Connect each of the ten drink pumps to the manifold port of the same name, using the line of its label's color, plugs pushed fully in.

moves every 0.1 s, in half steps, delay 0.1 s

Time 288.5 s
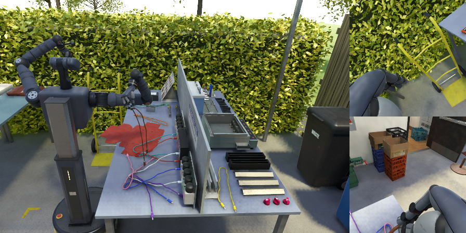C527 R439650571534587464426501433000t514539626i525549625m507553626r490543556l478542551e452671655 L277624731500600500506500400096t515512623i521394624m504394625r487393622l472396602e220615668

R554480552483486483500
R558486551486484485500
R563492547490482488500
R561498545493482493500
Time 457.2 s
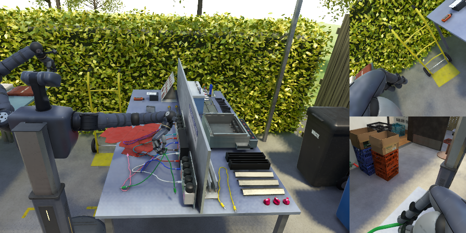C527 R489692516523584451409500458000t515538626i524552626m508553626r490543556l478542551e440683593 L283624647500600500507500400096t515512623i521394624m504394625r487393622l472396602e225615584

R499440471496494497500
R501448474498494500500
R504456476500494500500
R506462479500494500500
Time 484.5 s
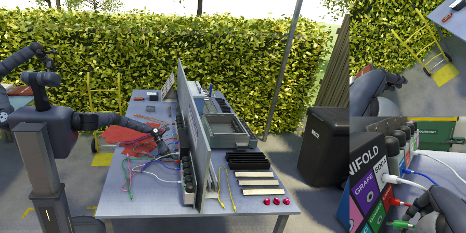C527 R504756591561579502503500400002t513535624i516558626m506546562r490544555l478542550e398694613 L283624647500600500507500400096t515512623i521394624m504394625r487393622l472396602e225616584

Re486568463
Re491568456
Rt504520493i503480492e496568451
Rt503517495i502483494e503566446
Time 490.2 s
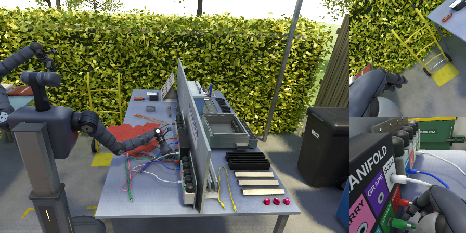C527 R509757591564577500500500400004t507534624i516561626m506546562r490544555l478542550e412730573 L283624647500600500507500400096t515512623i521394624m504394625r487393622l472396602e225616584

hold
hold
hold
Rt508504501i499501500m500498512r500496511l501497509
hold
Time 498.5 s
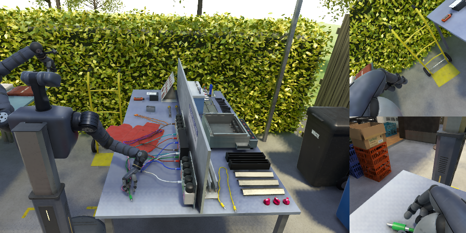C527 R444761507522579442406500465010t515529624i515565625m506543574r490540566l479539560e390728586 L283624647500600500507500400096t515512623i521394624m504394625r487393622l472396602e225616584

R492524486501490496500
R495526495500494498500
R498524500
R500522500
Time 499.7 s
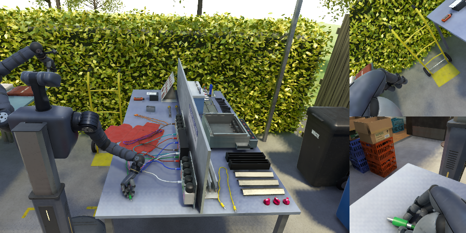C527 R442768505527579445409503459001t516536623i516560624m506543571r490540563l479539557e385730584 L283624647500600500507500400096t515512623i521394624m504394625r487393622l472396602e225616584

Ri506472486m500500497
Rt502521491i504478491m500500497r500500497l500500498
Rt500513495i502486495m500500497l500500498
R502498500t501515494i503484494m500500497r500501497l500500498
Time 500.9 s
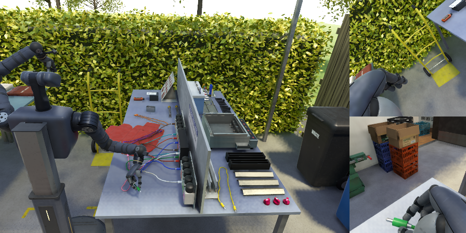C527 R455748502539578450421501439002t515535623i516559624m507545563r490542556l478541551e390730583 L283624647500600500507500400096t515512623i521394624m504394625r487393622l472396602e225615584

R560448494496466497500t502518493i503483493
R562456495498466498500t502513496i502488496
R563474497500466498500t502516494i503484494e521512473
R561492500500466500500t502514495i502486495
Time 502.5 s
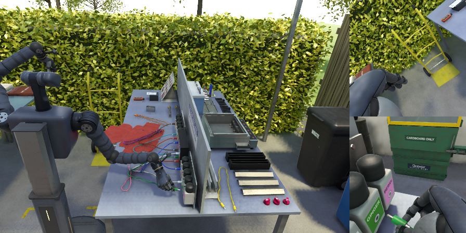C527 R508753507560580502503500400000t520536624i516558624m507545562r490543556l478541551e406738559 L283624647500600500507500400096t515512623i521394624m504394625r487393622l472396602e225616584

R498500500t498516494i502486494m500501499r500501499l500501499
Rt497513496i501489496
Rt498512496
Rm500500501
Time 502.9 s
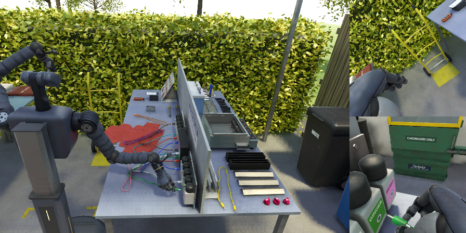C527 R509753507560580502503500400002t518536624i516559625m507546562r490544555l478542550e406737559 L283624647500600500507500400096t515512623i521394624m504394625r487393622l472396602e225616584

hold
hold
R502500500500494500500
R504500499500486500500
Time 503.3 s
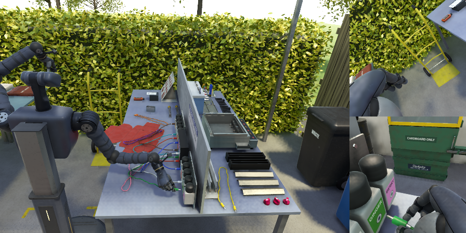C527 R509753507560580502504500400002t518535624i516559625m507546562r490544555l478542550e406737559 L283624647500600500507500400096t515512623i521394624m504394625r487393622l472396602e225616584

R507500497500482500500
R509502497500478500500
R509502497500480500500
R506500499500486500500t498513495r500499501l500499501
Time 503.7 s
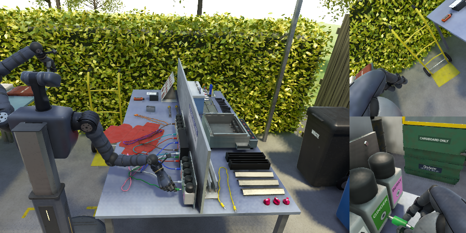C527 R511754507559580510516500401002t518535624i516559625m507546562r490544555l478542550e405739554 L283624647500600500507500400096t515512623i521394624m504394625r487393622l472396602e225616584

R502498500500492500500
hold
R500500500
hold
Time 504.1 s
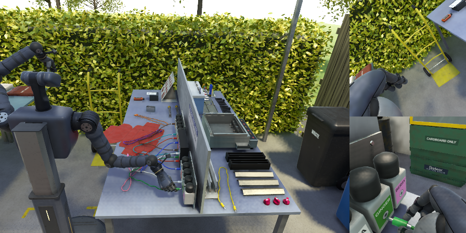C527 R511754507558580514523500403002t516536623i516559625m507546562r490543556l477542551e404740551 L283624647500600500507500400096t515512623i521394624m504394625r487393622l472396602e225616584

hold
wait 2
R500500498500506500500
R502500498500512500500
hold
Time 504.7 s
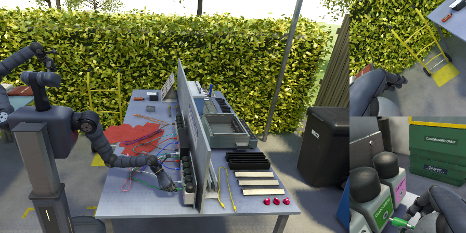C527 R511754507558580513521500402002t516536623i516559625m507546562r490543556l477541551e405739552 L283624647500600500507500400096t515512623i521394624m504394625r487393622l472396602e225616584

R500500500
hold
hold
Rt500512496i502487495
hold
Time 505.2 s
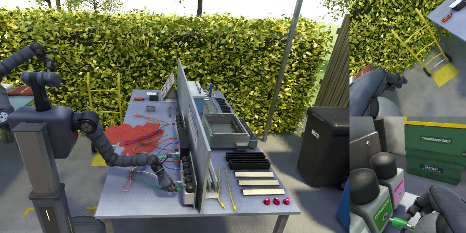C527 R512754507559580511518500402002t516536623i516559625m507546562r490543556l477541551e406739553 L283624647500600500507500400096t515512623i521394624m504394625r487393622l472396602e225616584

hold
hold
hold
hold
R502500500500502500500
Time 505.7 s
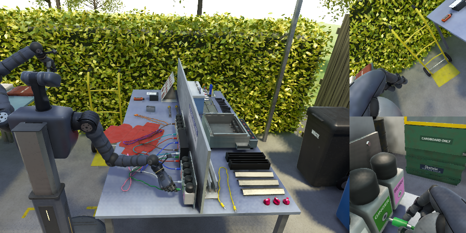C527 R512754507559580511518500402002t516535624i516559624m507546562r490543556l477541551e406739553 L283624647500600500507500400096t515512623i521394624m504394625r487393622l472396602e225616584

R506500499500504500500
R510500500
R510502500
R510500502
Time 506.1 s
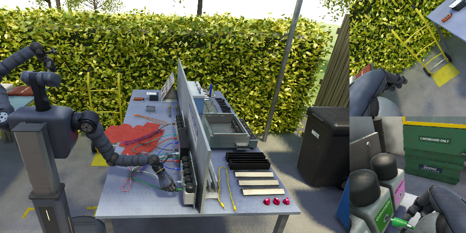C527 R512754507559580509516500401002t516535624i516559624m507546562r490543556l477541551e407738554 L283624647500600500507500400096t515512623i521394624m504394625r487393622l472396602e225616584

R508498501
Rt502514495i503486494
R506500503t502518494i503482493l501500500
Rt503521492i504479491
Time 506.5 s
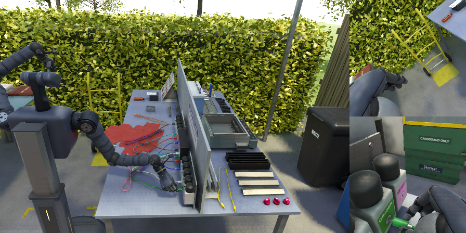C527 R514754507559580509516500401002t515535623i516559624m507546562r490543556l477541551e408738554 L282624647500600500507500400096t515512623i521394624m504394625r487393622l472396602e225616584

Rt503524490i504476489
Rt504527488i505473487
Rt505529486i504470484
hold
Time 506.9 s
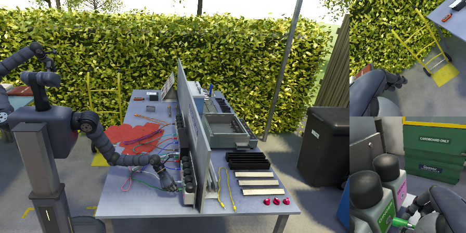C527 R514754507559580509516500401001t515536623i518559624m507546563r490543556l478542551e408738554 L282624647500600500507500400096t515512623i521394624m504394625r487393622l472396602e225616584

R505502505
R507504507
R513504508
R517502507
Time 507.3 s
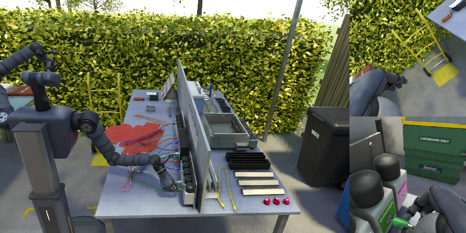C527 R514754507559580509515500401001t515537623i516559624m507546563r490543556l478542551e408738554 L282624647500600500507500400096t515512623i521394624m504394625r487393622l472396602e225616584

R517500507
hold
R509502506
hold
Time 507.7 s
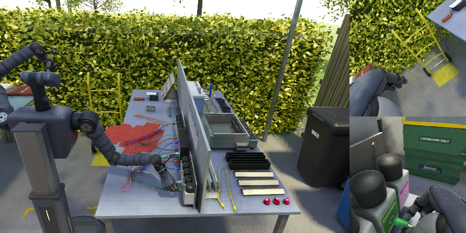C527 R515754507559581509515500401001t515537623i516559624m507546563r490543556l478542551e410737554 L282624647500600500507500400096t515512623i521394624m504394625r487393622l472396602e225616584

Rt504524490i504476489
R505502505502506498500t502509497i502490497
R501502504502514498500t500499500i499500500
R499502504500518500500t499500500i499500500
R495502503500518500500i499499500
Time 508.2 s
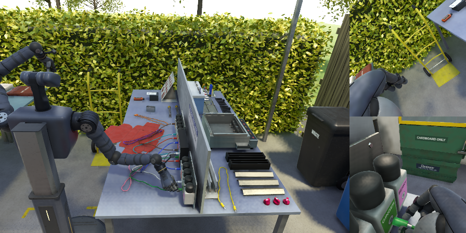C527 R515754507560580507510501401002t515536624i517560625m507546563r490543556l478542551e410737556 L282624647500600500507500400096t515512623i521394624m504394625r487393622l472396602e225616584

R494502501500512500500
Ri500498499
Rt500502499
R498500500i500497499
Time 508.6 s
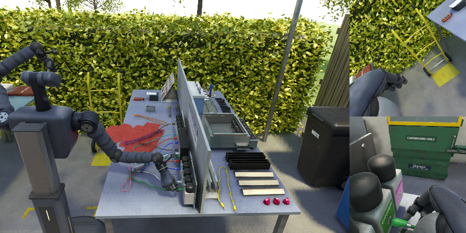C527 R515754508560580501501500400004t515534624i516561625m507546563r490543556l478542551e411735560 L283624647500600500507500400096t515512623i521394624m504394625r487393622l472396602e225616584

Rt500503499i500498499m500498512r500497510l501498508
Rt501516495i502486495m500498509r500498508l501498507
Rt503527489i505474489m500499505r500499504l501499503
Rt504532485i506470485m500500497r500500497l500500498
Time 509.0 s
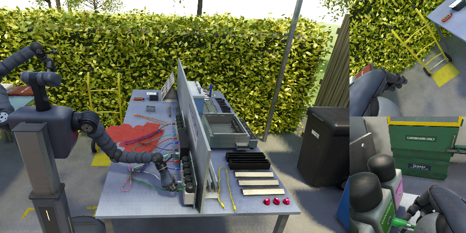C527 R515754508560580501501500400001t515535623i516560624m507543571r490540563l479540557e411735560 L283624647500600500507500400096t515512623i521394624m504394625r487393622l472396602e225616584

Rr500500497
Ri506471485m500500497r500500497l500501498
Rm500500497r500501497l501501498
R504498503m500500497l501501498
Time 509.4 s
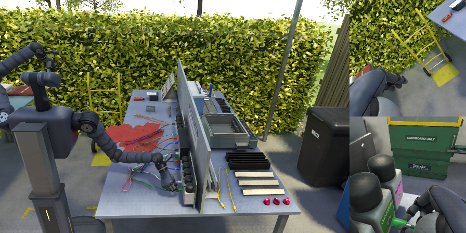C527 R514754508560580501501500400000t516537623i516559624m507544568r490540560l479540554e411735560 L283624647500600500507500400096t515512623i521394624m504394625r487393622l472396602e225616584

R509498506
R517498509500508500500t503525489i505476489m500500497r500501498l500500498e518492503
R524498512500518500500m500501498
R528500515500518498500t505527488i506473487l500501498
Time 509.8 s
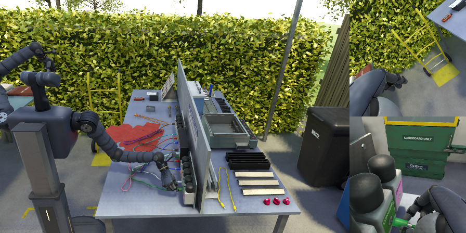C527 R515754508559581499498500400000t514537623i516559624m507544565r490541558l479541553e413735560 L282624647500600500506500400096t515512623i521394624m504394625r487393622l472396602e225616584

R530502515500514498500t506530485i506469484m500501499r499501499l500501499
R532502516
R534502514500500498500
R532502516r500501499
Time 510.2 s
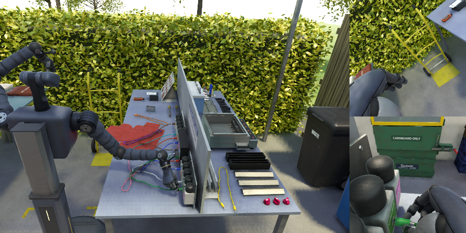C527 R517754509558581492486500401000t510541622i515563625m507545563r490542556l478542551e417732563 L281624647501600500506500400096t515512623i521394624m504394625r487393622l472396602e225616584

hold
hold
L508500503
hold
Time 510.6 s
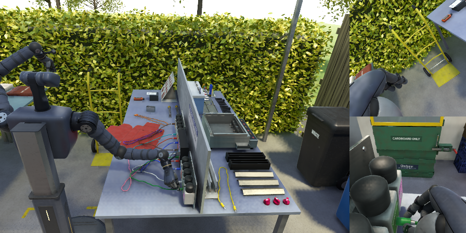C527 R518753510558581491485500401000t510543621i515564625m507545563r490543556l478542551e418731563 L282624647500600500506500400096t515512623i521394624m504394625r487393622l472396602e225616584

R519506509500494498500t508523489
R508506501500484498500t508522489i506466484
R493506491500474498500 L511500504
R493506491500480498500i506468485
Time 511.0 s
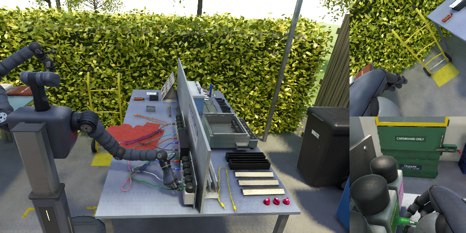C527 R517753509559580495492500400000t512542621i516564625m507545563r490543556l478542551e417732562 L282624647500600500507500400096t515512623i521394624m504394625r487393622l472396602e225616584

Ri505469486
R506504503t504525488i505471487
R511504504500502500500i505471487 L500500500
Rt504525488
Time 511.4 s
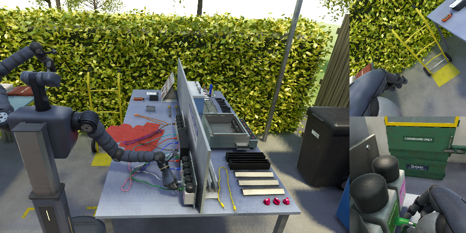C527 R517754509560580498497500400000t513540622i515562625m507545563r490543556l478542551e414734561 L282624647500600500507500400096t515512623i521394624m504394625r487393622l472396602e225615584

Rt504524488
R510506502t504525488
R510506504 L504498499
Rt503519492i503476491
R508504499502496500500t501507497i501490497
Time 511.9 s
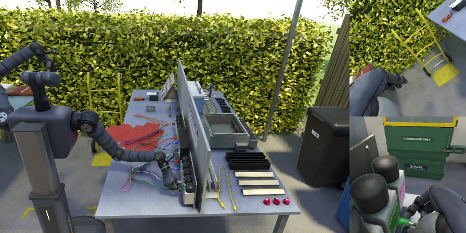C527 R517754509560580498496500400000t512541622i516562625m507545563r490543556l478542551e414734561 L282624647500600500507500400096t515512623i521394624m504394625r487393622l472396602e225616584

R505504495502492500500t501499500i501500500
R501504492500492500500t501498500i501502500
R499502492498492500500t500498500i500504500
R499502494i500503500
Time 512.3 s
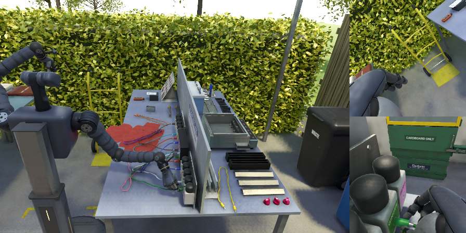C527 R517754508560580500500500400002t512537623i516563625m507545563r490543556l478542551e414734560 L282624647500600500507500400096t515512623i521394624m504394625r487393622l472396602e225616584

R499502496500498500500i500501500
Ri500498500
hold
R498500498t499502499
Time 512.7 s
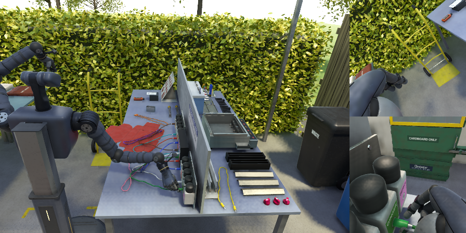C527 R517754508560580502503500400005t513535623i516565625m507545563r490543556l478542551e413735559 L283624647500600500507500400096t515512623i521394624m504394625r487393622l472396602e225616584

R486484500500500498500t499503499
R471466503
R456452521501496496500t500502499m500500501r500500501
R442448543500492498500t502495501m500499505r500499502l500499501
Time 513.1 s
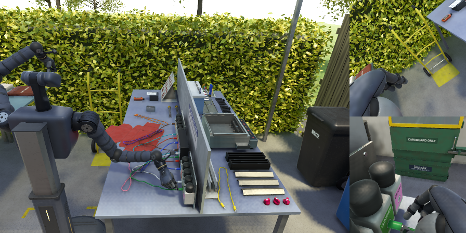C527 R512749508561579502503500400002t512537622i516564625m507545563r490543556l478542551e411735560 L283624647500600500506500400096t515512623i521394624m504394625r487393622l472396602e225616584

R437448556500490498500t502493502m500497505r500498506l501498505e448506532
R436448562500490500500t502493502i499501500m499499507r500499504l500498504e446504531
R439454569500488500500m499500504r500498506l501498504e445500535
R446462576500488500500m500500503r500499505l500499505e445496537
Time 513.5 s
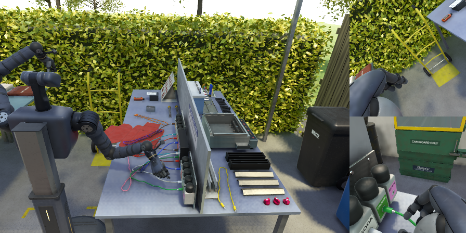C527 R500738519561579506509500400007t514531623i515564625m507542568r490541560l479540554e400737567 L283624647500600500507500400096t515512623i521394624m504394625r487393622l472396602e225615584

R457474586500486500500t501499501m500500502e445492537
R465484595500484500500m500500502e445490535
R470492600500484500500t501499500m500500502r500500501e444490529
R473494599500484500500m500500502e451502500
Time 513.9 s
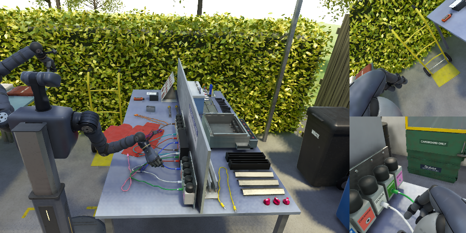C527 R488732541560579513521500402009t515529625i515565625m506543572r490540565l478539559e387735575 L283624647500600500507500400096t515512623i521394624m504394625r487393622l472396602e225616584

R475494599502484500500e463516467
R473496595502484500500m500501502e476520451 L500500498
R477498583500484500500e490520452
R482498570500486500500e501516458
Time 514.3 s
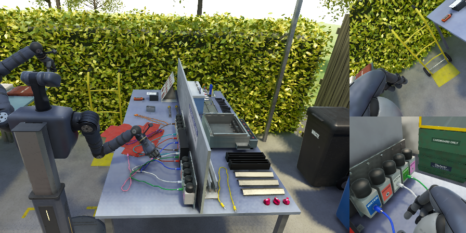C527 R483731560559579519531500405010t515529624i515565625m507543573r490540566l478539559e378737571 L283624647500600500507500400096t515512623i521394624m504394625r487393622l472396602e225615584

R489498541e506508475
R498500514e506502491
hold
hold
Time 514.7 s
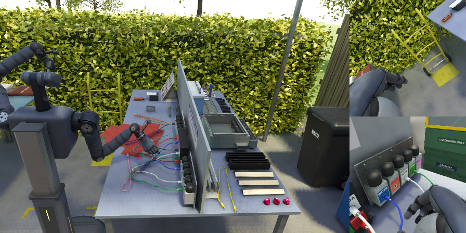C527 R480730570557579523537500407010t515529624i515565625m507543574r490540566l478539559e379739565 L283624647500600500507500400096t515512623i521394624m504394625r487393622l472396602e225616584

hold
B494500500
B482500500
B468500500
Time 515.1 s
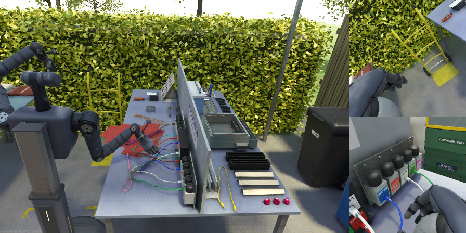C527 R480731570557579523537500407010t515529624i515565625m507543574r490540566l478539559e379739564 L283624647500600500507500400096t515512623i521394624m504394625r487393622l472396602e225616583

B457500500
B448500500
B442500499
B440500499
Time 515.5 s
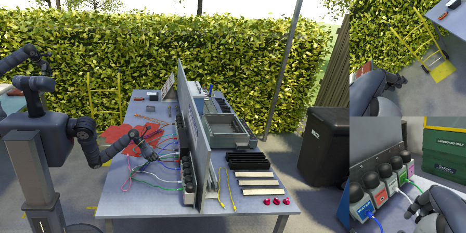C527 R481730548557579523537500407010t515529624i515565625m507543574r490540566l478539559e380739546 L284624625500600500507500400096t515512623i521394624m504394625r487393622l472396602e227616565

B441500499
B445500500
B452500500
B462500500
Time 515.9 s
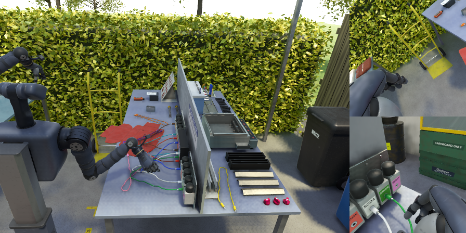C527 R483730522557579523537500407010t515529624i515565625m507543574r490540566l478539559e382739520 L286624599500600500506500400096t515512623i521394624m504394625r487393622l472396602e228616539

B474500500
B487500500
hold
hold
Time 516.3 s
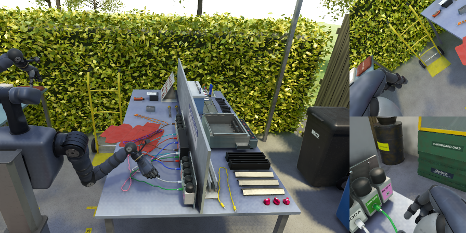C527 R484730512557579523537501407010t515529624i515565625m507543574r490540566l478539559e383739508 L287624589500600500506500400096t515512623i521394624m504394625r487393622l472396602e229616527

hold
hold
hold
hold
